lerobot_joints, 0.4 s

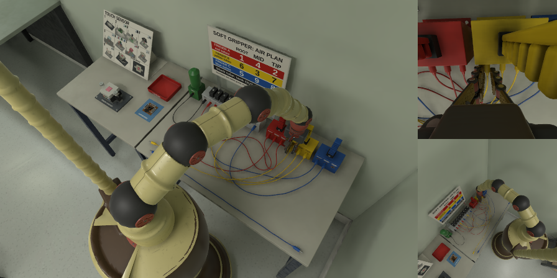R joints -2 60 26 57 0 37 -17, 736 21 901, 0 0 -100, 32 -95 0, 12. Torso joints 467. Base. Camera 109 -364 2135, 24 47 -85, 81 -57 -9
{"j1.pos": -1.7, "j2.pos": 59.7, "j3.pos": 25.8, "j4.pos": 57.4, "j5.pos": 0.0, "j6.pos": 37.0, "j7.pos": -17.1, "grip.pos": 9, "t1.pos": 467.0, "forward.pos": 0.0, "left.pos": 0.0, "turn_left.pos": 0.0}

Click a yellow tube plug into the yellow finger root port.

{"j1.pos": -1.9, "j2.pos": 61.1, "j3.pos": 24.8, "j4.pos": 55.6, "j5.pos": 0.1, "j6.pos": 37.9, "j7.pos": -17.0, "grip.pos": 0, "t1.pos": 466.9, "forward.pos": 0.1, "left.pos": 0.0, "turn_left.pos": 0.0}
